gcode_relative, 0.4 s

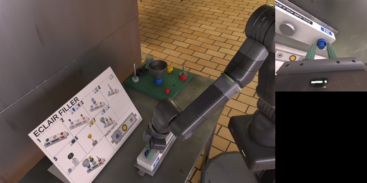R 594 92 923, 32 -1 -95, 4 100 0, 35. Camera 625 575 1668, -2 -74 -67, -99 8 -7

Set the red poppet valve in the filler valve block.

G91 G1 X-4.6 Y-11.7 Z25.8 A-0.1 B-0.2 C-1.0 S39.8
